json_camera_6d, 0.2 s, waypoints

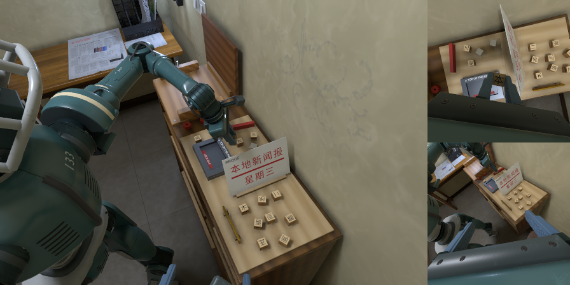R -8 218 435, 8 -15 99, 99 10 -7, 110. L 60 -16 892, 45 52 73, -3 82 -56, 25. Base. Camera 1697, -8 -67 -74
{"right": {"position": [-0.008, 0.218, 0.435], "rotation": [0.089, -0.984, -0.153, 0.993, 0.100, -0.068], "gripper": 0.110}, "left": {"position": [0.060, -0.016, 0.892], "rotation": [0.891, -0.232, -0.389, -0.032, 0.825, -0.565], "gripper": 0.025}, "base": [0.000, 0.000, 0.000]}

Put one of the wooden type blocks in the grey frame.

{"right": {"position": [-0.008, 0.218, 0.436], "rotation": [0.089, -0.984, -0.152, 0.993, 0.100, -0.068], "gripper": 0.110}, "left": {"position": [0.037, 0.000, 0.942], "rotation": [0.893, -0.371, -0.255, 0.144, 0.771, -0.620], "gripper": 0.000}, "base": [0.000, 0.000, -0.001]}
